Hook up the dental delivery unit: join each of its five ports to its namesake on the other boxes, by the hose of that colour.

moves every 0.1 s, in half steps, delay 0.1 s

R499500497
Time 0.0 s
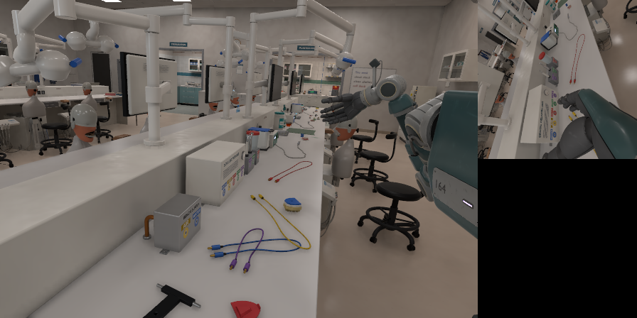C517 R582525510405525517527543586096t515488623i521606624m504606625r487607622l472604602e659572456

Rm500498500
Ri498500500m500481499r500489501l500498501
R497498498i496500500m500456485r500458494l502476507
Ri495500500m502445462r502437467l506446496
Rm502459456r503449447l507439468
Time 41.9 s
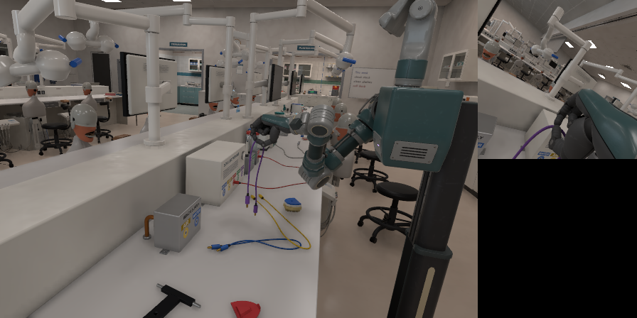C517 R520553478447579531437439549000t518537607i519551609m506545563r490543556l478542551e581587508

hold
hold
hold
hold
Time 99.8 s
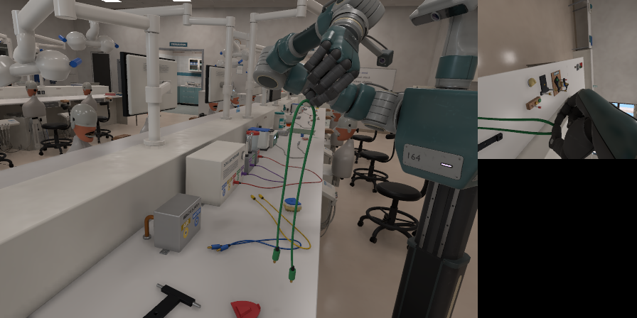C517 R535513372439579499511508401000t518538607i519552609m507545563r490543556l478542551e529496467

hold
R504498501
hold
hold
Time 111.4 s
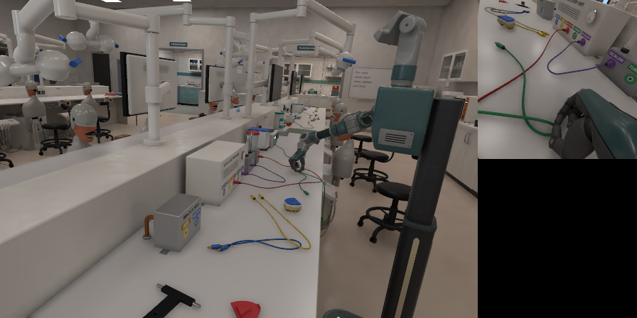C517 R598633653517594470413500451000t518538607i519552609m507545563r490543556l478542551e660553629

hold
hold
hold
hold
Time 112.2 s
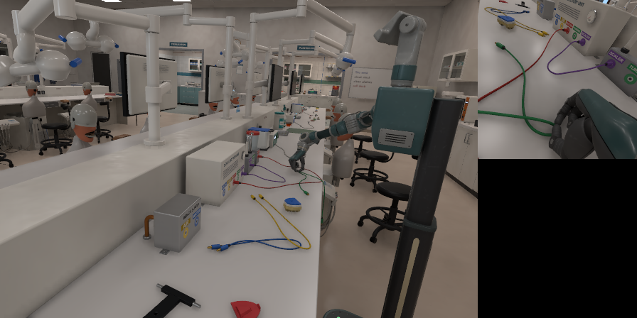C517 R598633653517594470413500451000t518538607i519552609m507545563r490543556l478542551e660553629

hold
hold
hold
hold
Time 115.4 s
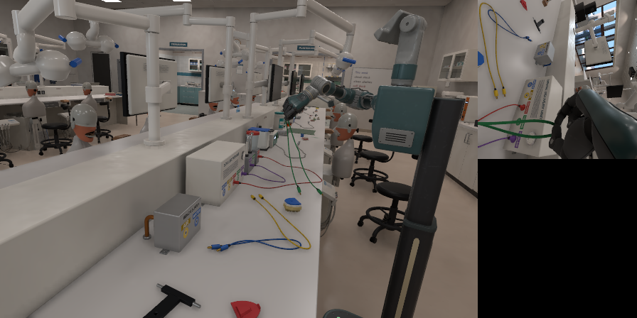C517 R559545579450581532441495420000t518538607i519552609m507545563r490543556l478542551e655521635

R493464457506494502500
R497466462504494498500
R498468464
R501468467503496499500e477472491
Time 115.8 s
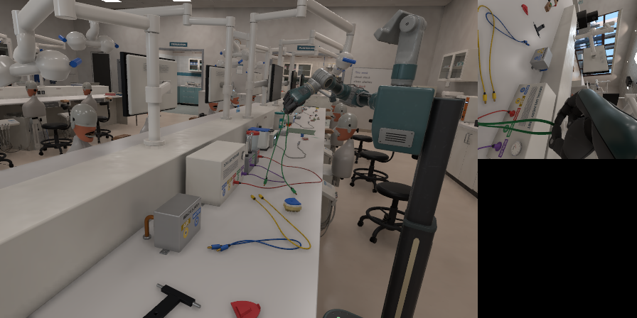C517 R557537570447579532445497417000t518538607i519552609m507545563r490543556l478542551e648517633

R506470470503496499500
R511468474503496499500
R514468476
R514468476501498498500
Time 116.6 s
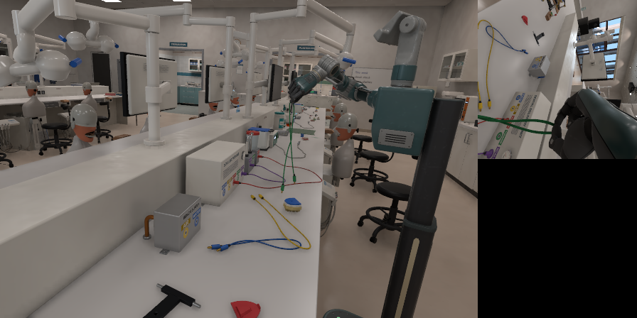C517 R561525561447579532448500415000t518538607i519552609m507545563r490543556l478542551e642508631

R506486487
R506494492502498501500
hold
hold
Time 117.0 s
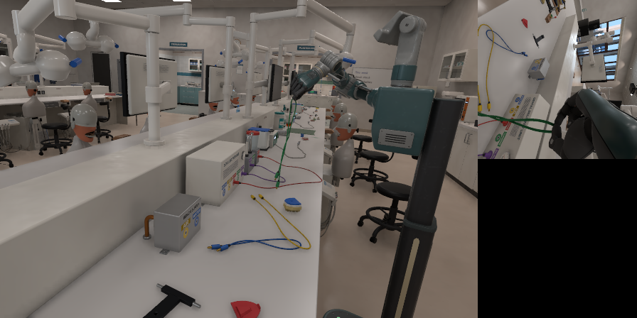C517 R562523560447579532449500414000t518538607i519552609m507545563r490543556l478542551e642507630

hold
hold
hold
R501500496
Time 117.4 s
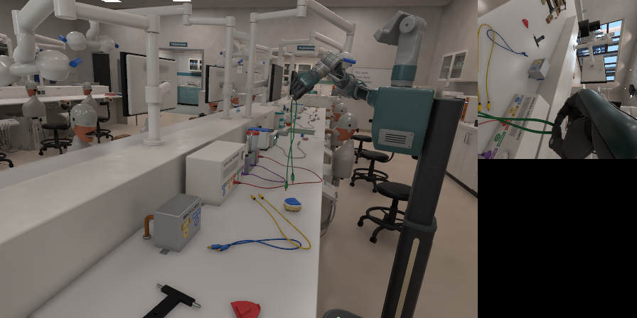C517 R562523560447578532449500414000t518538607i519552609m507545563r490543556l478542551e642507630

hold
hold
hold
hold
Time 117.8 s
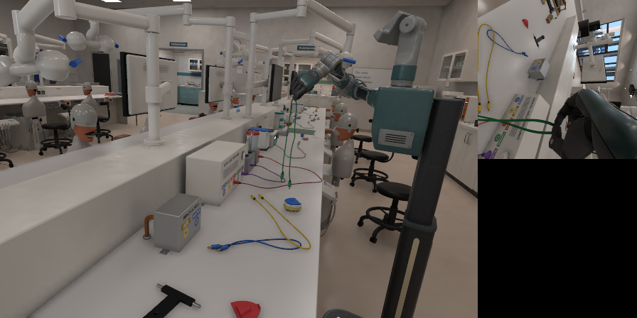C517 R562523560447578532449500414000t518538607i519552609m507545563r490543556l478542551e642507630

hold
hold
hold
hold
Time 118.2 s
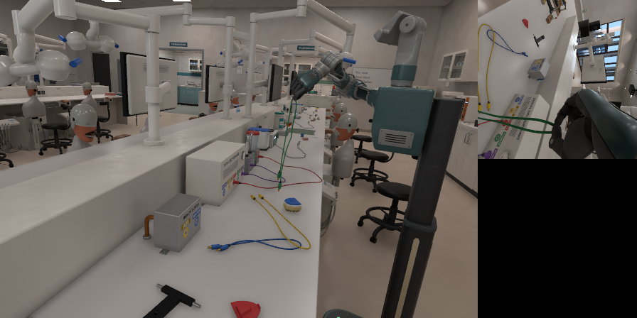C517 R562523560447578532449500414000t518538607i519552609m507545563r490543556l478542551e642507630

hold
hold
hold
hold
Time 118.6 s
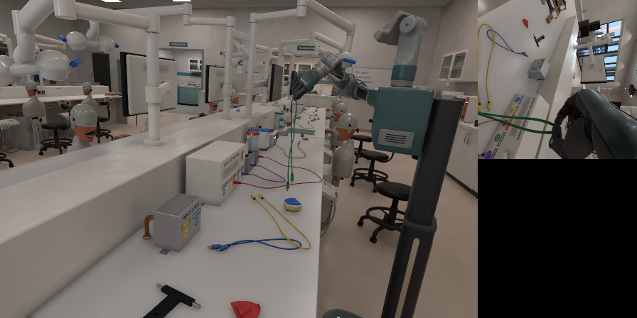C517 R562523560447578532449500414000t518538607i519552609m507545563r490543556l478542551e642507630

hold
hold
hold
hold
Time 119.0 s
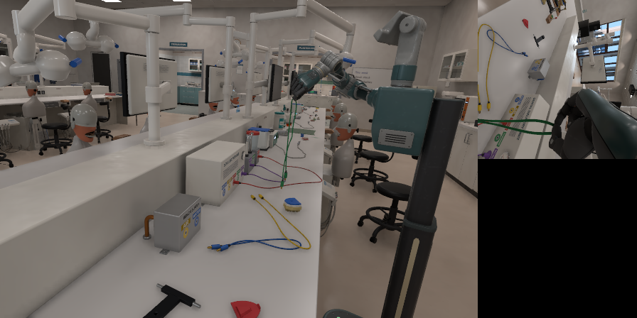C517 R562523560447578532449500414000t518538607i519552609m507545563r490543556l478542551e642507630

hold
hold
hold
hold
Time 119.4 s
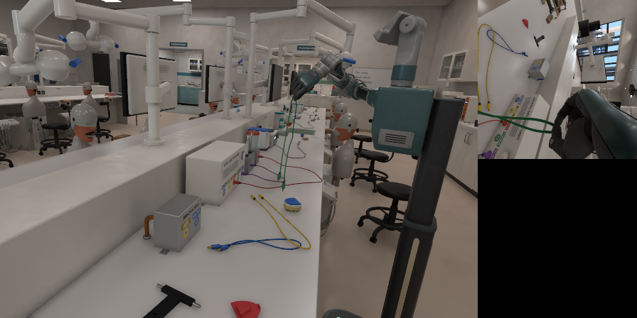C517 R562523560447578532449500414000t518538607i519552609m507545563r490543556l478542551e642507630

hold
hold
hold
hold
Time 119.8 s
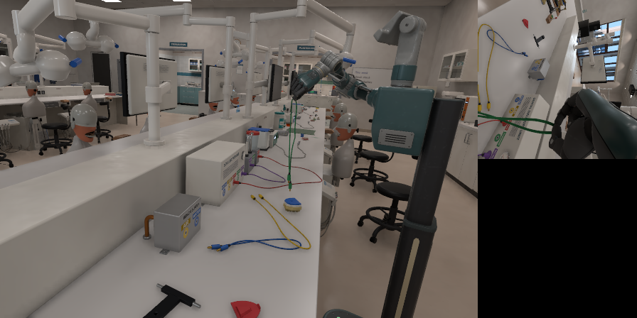C517 R562523560447578532449500414000t518538607i519552609m507545563r490543556l478542551e642507630

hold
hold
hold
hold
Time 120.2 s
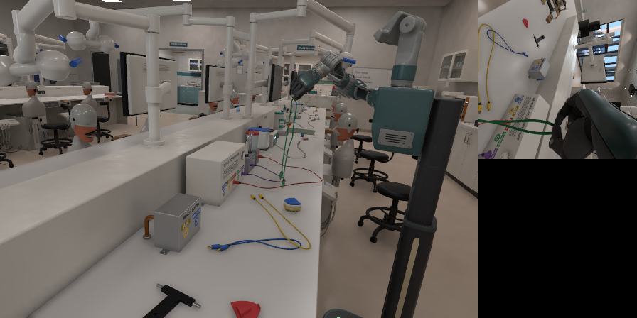C517 R562523560447578532449500414000t518538607i519552609m507545563r490543556l478542551e642507630

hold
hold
R504510505498502496500
R506524519497504493500
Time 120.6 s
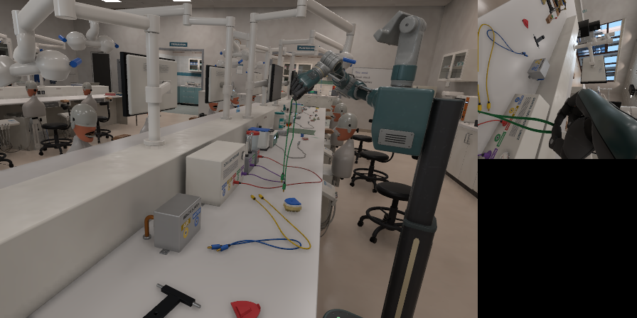C517 R562524560447579531449500414000t518538607i519552609m507545563r490543556l478542551e642507630

R514544539494508488500
R520560555490510486500
R522572566490510483500
R523578569488510482500
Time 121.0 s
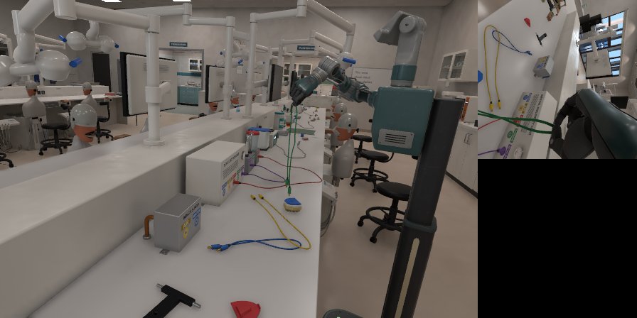C517 R566535571457585529444500417000t518538607i519552609m507545563r490543556l478542551e652515634

R522580571488512482500e574540512
R523580572486512481500e574532509
R523578572486512481500e568528503
R523580572485512483500e563528500
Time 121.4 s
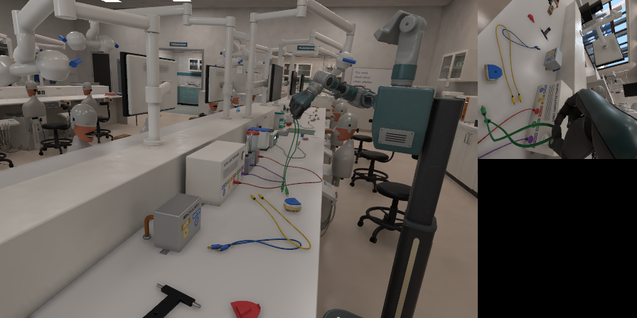C517 R570550584469592524438500422000t518538607i519552609m507545563r490543556l478542551e667522636

R523580572487512484500
R523580572487512484500
R523578572487512484500
R522578571486512485500
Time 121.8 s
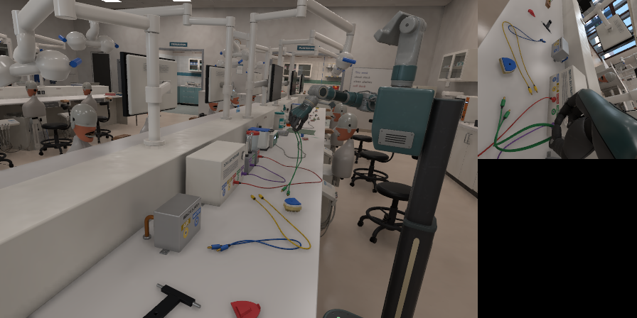C517 R576567599482597517432500427000t518538607i519552609m507545563r490543556l478542551e677527635

R522578571486512485500
R521580568486510485500
R518578566486510485500
R517576563485510487500
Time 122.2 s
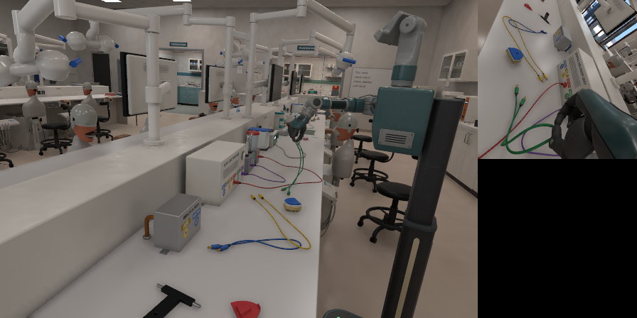C517 R580583614494600507426500433000t518538607i519552609m507545563r490543556l478542551e680531634

R517576563485510487500e494516498
R516576565486510488500e487520498
R516578565486512488500e478520500
R517578563485512487500e475532497
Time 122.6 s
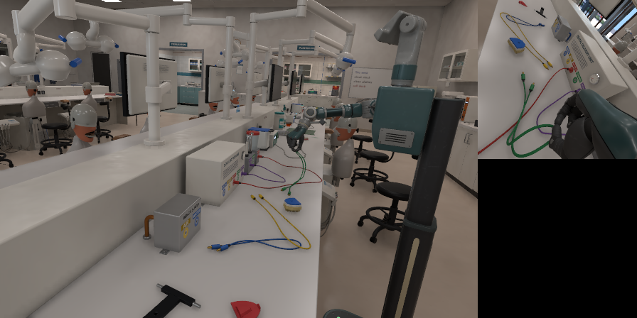C517 R584599627503600496421500438000t518538607i519552609m507545563r490543556l478542551e678535634

R519576564485510487500e469536496
R519578564485510490500e459538496
R518578566485510490500
R518576566485510490500
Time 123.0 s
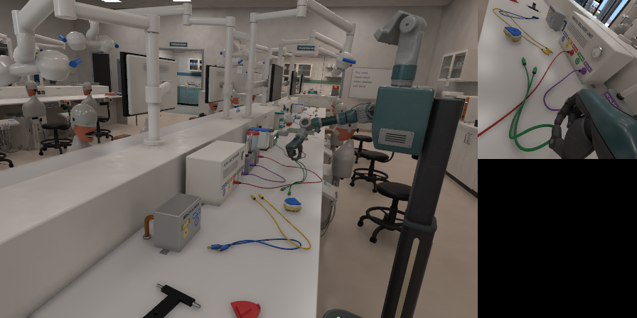C517 R588616641510598484417500444000t518538607i519552609m507545563r490543556l478542551e670543633

R515570559485510490500
R514564553488510492500
R512550542491508492500
R510534531495506494500
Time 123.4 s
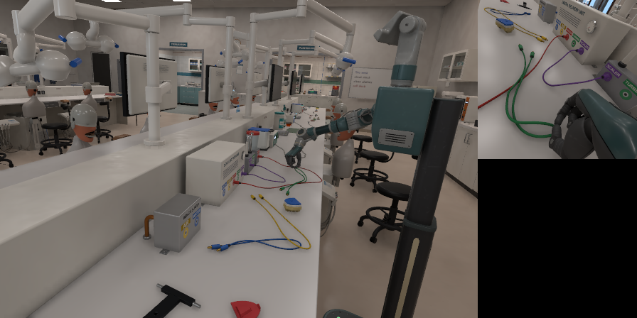C517 R591630652515595473413499450000t518538607i519552609m507545563r490543556l478542551e655552629

R506518516
hold
hold
R503498495500500500500
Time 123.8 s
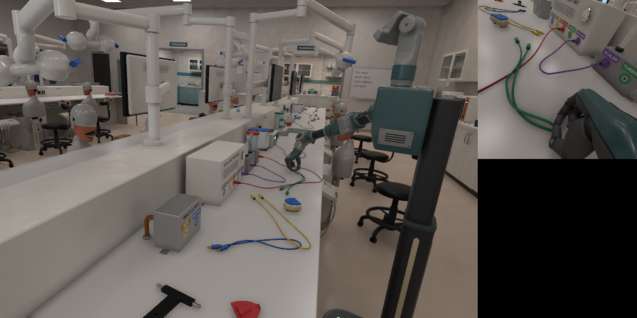C517 R592634656516594470413500452000t518538607i519552609m507545563r490543556l478542551e649555627

hold
hold
hold
hold
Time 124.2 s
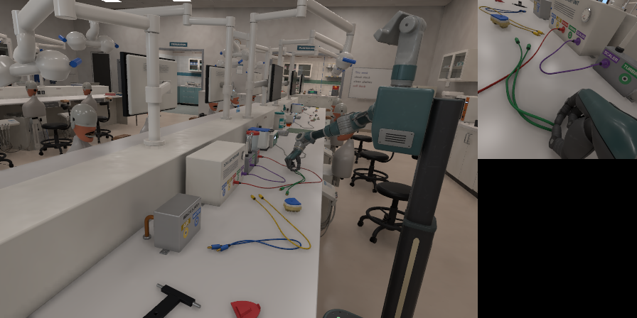C517 R592634656516594470413500452000t518538607i519552609m507545563r490543556l478542551e649555627

hold
R505496496
hold
R503496495
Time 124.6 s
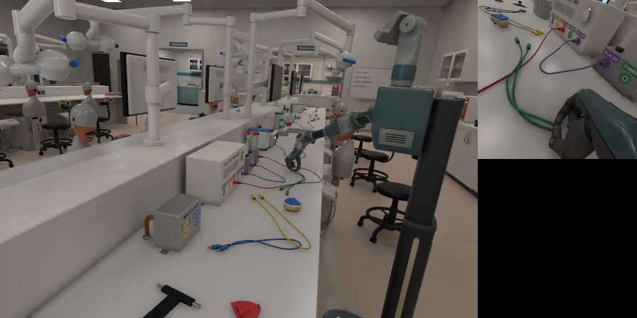C517 R593634656517594470412500452000t518538607i519552609m507545563r490543556l478542551e650555627

hold
hold
hold
R502496494
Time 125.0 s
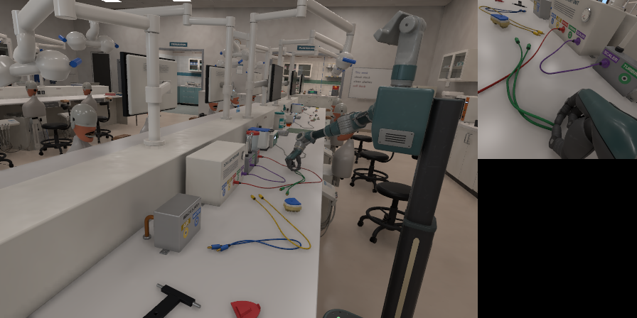C517 R593633656516594470412500452000t518538607i519552609m507545563r490543556l478542551e650555627

R502494494t500502497i501498497m500500502r500499502l500499501
R502492494t500494500i499508499m500499507r500499504l501498505
R502488494t499489499i498514499m500497509r500498508l500499505
R502476497t499488500i498514500m500499508r500499505l500499504
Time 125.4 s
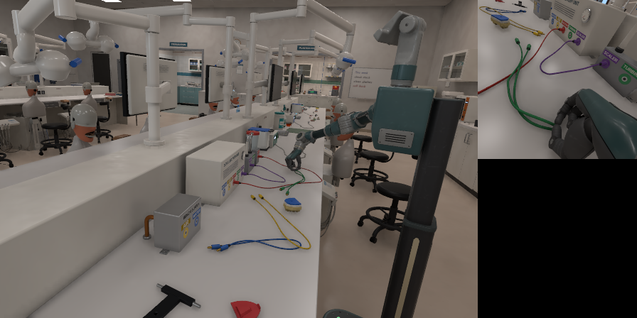C517 R593633656517594470413500452000t518536606i519556607m507544567r490542559l478540554e651554628

R502460494t500493500
R499442487m499501503r500500502l500500502
R496428478l501500502e541458521
R492428458r500500502
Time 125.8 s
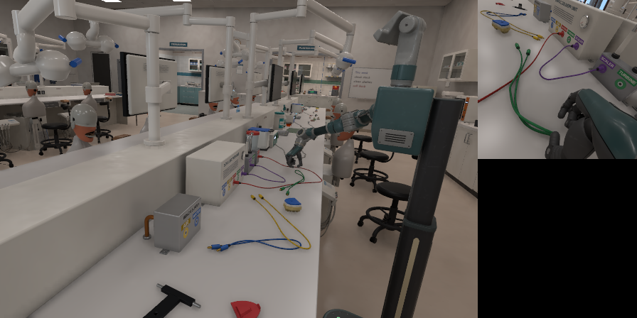C517 R592624655516594470413500452013t518527606i517567607m506543574r490541564l478540557e659548631

R487436438r500500502l501500501
R481452422l500500501
R478464419
R483478433l500499501
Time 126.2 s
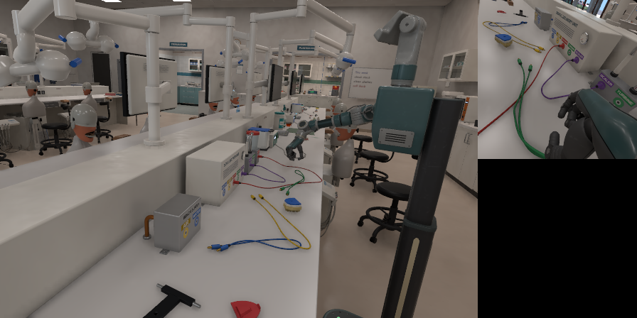C517 R589613642516594471413500452013t518527606i517567607m506543574r490541566l478540559e669542633

R490486454
R495492475
hold
hold
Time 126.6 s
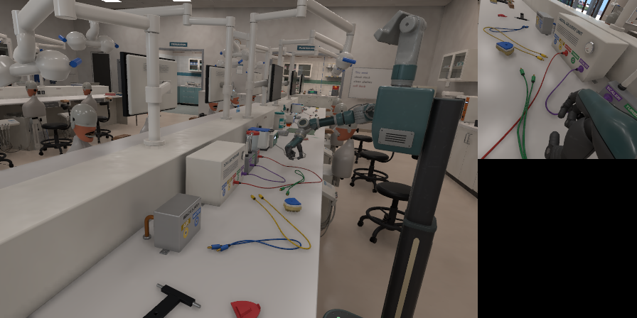C517 R587610634516594470413500452013t518527606i517567607m506543574r490541566l478539560e670541633

hold
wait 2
R501500498
hold
R499500497
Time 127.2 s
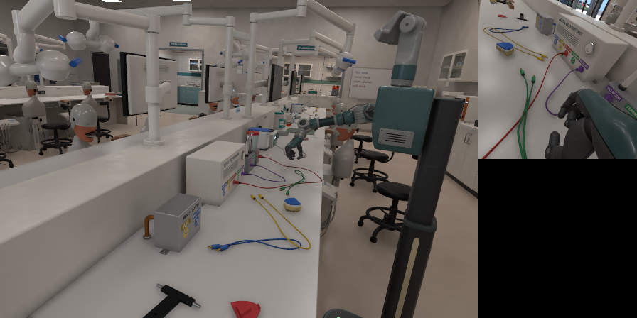C517 R587610635516594470412500452013t518527606i517567607m506543574r490541566l478539560e670541633

hold
R499498497
hold
B502494500
B506484500
B509474500
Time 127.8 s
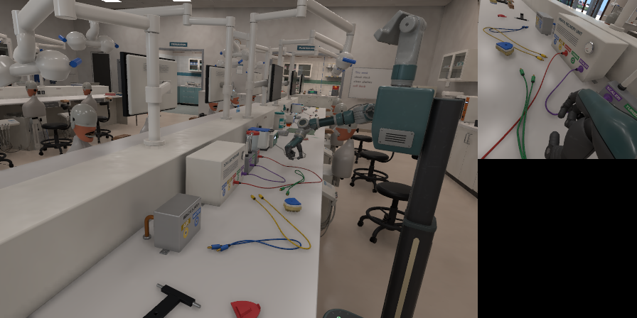C517 R587610638516594471413500452013t518527606i517567607m506543574r490541566l478539560e671541636

B509472500
B507479500
hold
hold
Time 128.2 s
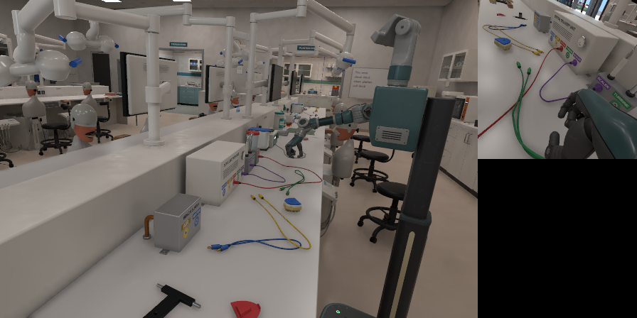C517 R590611648516594470412499452013t518527606i517567607m506543574r490541566l478539560e673541645

hold
hold
hold
hold
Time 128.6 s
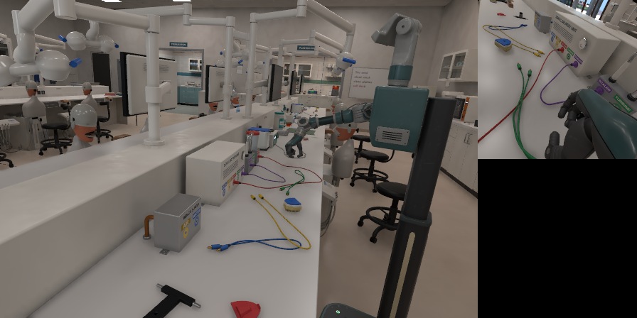C517 R589610645516594470413500452013t518527606i517567607m506543574r490541566l478539560e672541644

hold
hold
R497500483500504500500
R494502469500508500500
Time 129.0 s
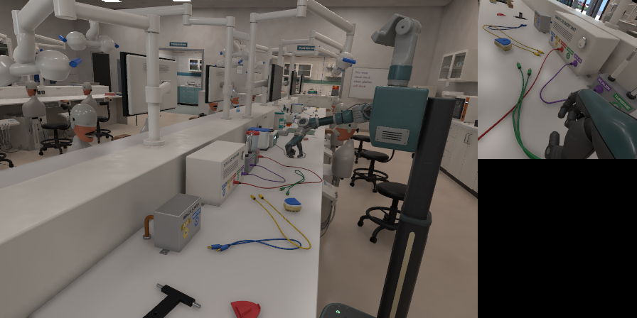C517 R589610645516594470412500452013t518527606i517567607m506543574r490541566l478539560e673541644

R488506443498514499500
R483506423498520499500
R477508406497524498500
R474506400497528498500
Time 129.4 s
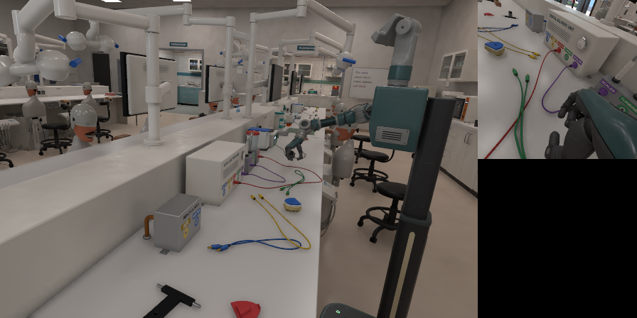C517 R585612631513593467407500464013t518527606i517567607m506543574r490541566l478539560e676541644

R474504397496528499500e504496501
R477502396496528499500e499492502
R475506398496528499500
R475514398497528498500
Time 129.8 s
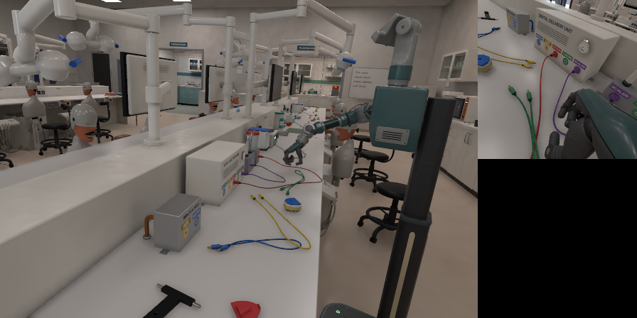C517 R579613611507592462402500483013t518527606i517567607m506543574r490541566l478539560e676541644

R476528404497528501500
R479538408497528501500
R481544412496526499500
R482542420496524499500
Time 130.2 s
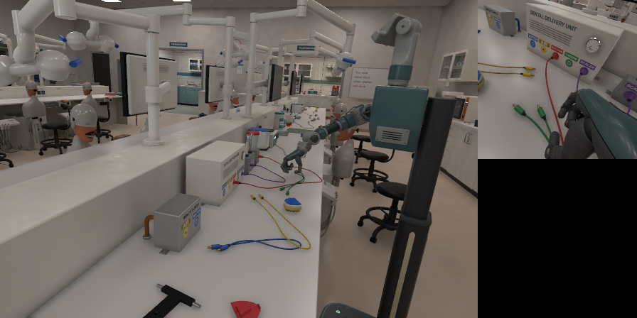C517 R574620592500591459400500501013t518527606i517567607m506543574r490541566l478539560e669546643

R486534442497520501500
R492522463499514502500
R495510482
hold
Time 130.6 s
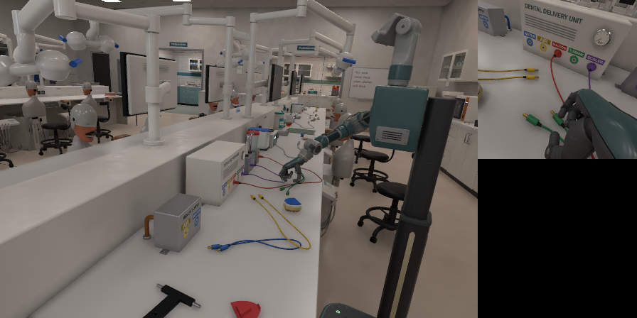C517 R572625583495590458401500511013t518527606i517567607m506543574r490541566l478539560e667556639

hold
hold
hold
R498508489506502499500
R495518479508502498500
